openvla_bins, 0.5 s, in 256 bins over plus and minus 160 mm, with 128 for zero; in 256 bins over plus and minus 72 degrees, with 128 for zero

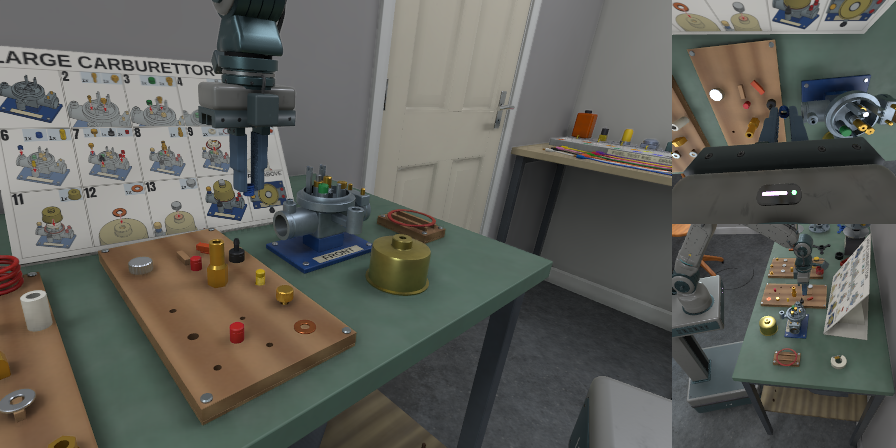R -116 -58 522, -8 93 36, 76 -18 63, 15. Camera 243, 7 -93 -36

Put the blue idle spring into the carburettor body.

165 127 134 128 128 128 29
